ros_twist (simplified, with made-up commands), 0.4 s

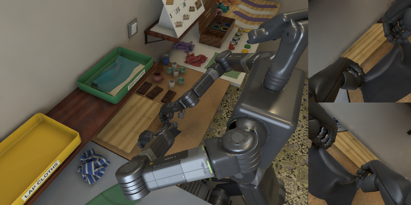R 396 -93 63, 3 3 -100, 98 18 4, 0, tips 17 49 120, 25 59 125, 4 55 123, -12 53 122, -27 55 110. L 401 86 55, 3 -4 -100, -98 19 -4, 0, tips 18 -50 120, 26 -57 125, 4 -52 124, -13 -50 121, -27 -52 109. Base. Camera 49 643 1047, 35 -60 -72, -87 -50 0

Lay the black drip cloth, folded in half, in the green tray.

right_twist: {linear: {x: 0.026, y: -0.002, z: -0.037}, angular: {x: 0.00, y: 0.00, z: 0.00}}
right_gripper: {position: 0.000}
right_thumb: {thumb_x: 0.000, thumb_y: 0.000, thumb_z: 0.000}
right_index: {index_x: 0.000, index_y: 0.000, index_z: 0.000}
right_middle: {middle_x: 0.000, middle_y: 0.000, middle_z: 0.000}
right_ring: {ring_x: 0.000, ring_y: 0.000, ring_z: 0.000}
right_little: {little_x: 0.000, little_y: 0.000, little_z: 0.000}
left_twist: {linear: {x: 0.027, y: 0.002, z: -0.044}, angular: {x: 0.00, y: 0.00, z: 0.00}}
left_gripper: {position: 0.000}
left_thumb: {thumb_x: 0.000, thumb_y: 0.000, thumb_z: 0.000}
left_index: {index_x: 0.000, index_y: 0.000, index_z: 0.000}
left_middle: {middle_x: 0.000, middle_y: 0.000, middle_z: 0.000}
left_ring: {ring_x: 0.000, ring_y: 0.000, ring_z: 0.000}
left_little: {little_x: 0.000, little_y: 0.000, little_z: 0.000}
cmd_vel: {linear: {x: 0.000, y: 0.000}, angular: {z: 0.000}}
